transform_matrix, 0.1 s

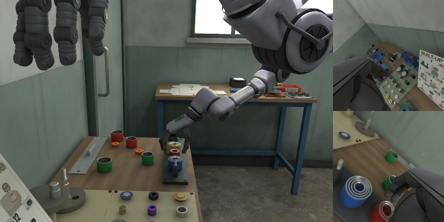R 241 -351 55, 3 -1 -100, 92 -40 4, 51, tips 15 14 124, 23 80 125, 5 80 126, -11 40 65, -27 38 59. L 679 185 465, 0 0 -100, -65 -76 0, 96, tips 15 12 123, 26 -105 124, 5 -106 125, -16 -106 122, -40 -102 103. Base. Camera 731 492 484, -45 -85 -27, -88 47 2
right matrix: 0.396 0.918 0.034 0.241 0.918 -0.395 -0.014 -0.351 0.001 0.037 -0.999 0.055; gripper: 0.051; thumb: 0.015 0.014 0.124; index: 0.023 0.080 0.125; middle: 0.005 0.080 0.126; ring: -0.011 0.040 0.065; little: -0.027 0.038 0.059
left matrix: 0.763 -0.646 0.000 0.679 -0.646 -0.763 0.005 0.185 -0.003 -0.003 -1.000 0.465; gripper: 0.096; thumb: 0.015 0.012 0.123; index: 0.026 -0.105 0.124; middle: 0.005 -0.106 0.125; ring: -0.016 -0.106 0.122; little: -0.040 -0.102 0.103
base: 0.000 0.000 0.000

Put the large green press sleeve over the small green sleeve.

right matrix: 0.404 0.914 0.034 0.245 0.915 -0.403 -0.014 -0.353 0.001 0.037 -0.999 0.081; gripper: 0.053; thumb: 0.015 0.012 0.125; index: 0.023 0.081 0.125; middle: 0.005 0.082 0.126; ring: -0.012 0.040 0.066
left matrix: 0.762 -0.647 0.001 0.679 -0.647 -0.762 0.004 0.184 -0.002 -0.003 -1.000 0.465
